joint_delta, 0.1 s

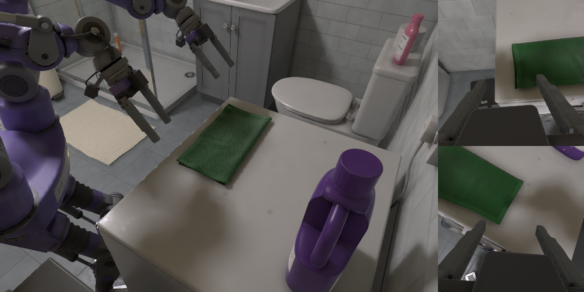R joints -24 -25 105 -37 67 53, 326 -151 980, 47 -34 -81, -37 -91 17, 80. L joints 6 9 111 45 56 -67, 542 96 978, 51 -53 -67, -70 -71 3, 80. Torso joints 270. Camera 329 -720 1433, 18 71 -68, 97 -23 1

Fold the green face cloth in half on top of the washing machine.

done
